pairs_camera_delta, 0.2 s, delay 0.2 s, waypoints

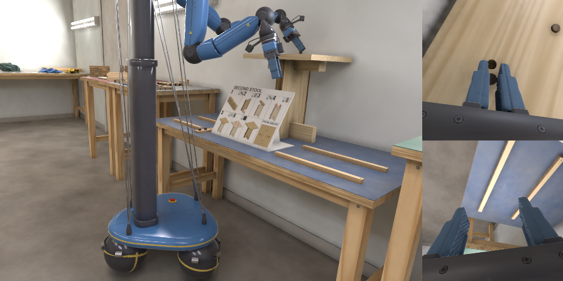R 256 -254 1171, 24 96 12, 35 -20 92, 67. L 487 -497 1621, 49 85 -19, -60 18 -78, 15. Base. Camera 1089, 4 -97 -26

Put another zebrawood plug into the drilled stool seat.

R: position x=+0 y=+0 z=-1 rotation rx=+0.0 ry=-0.1 rz=+0.1 | L: position x=+3 y=+1 z=-2 rotation rx=+0.3 ry=+0.1 rz=+0.1 grip=-15 | base forward=+0 left=+0 turn_left=+0.0
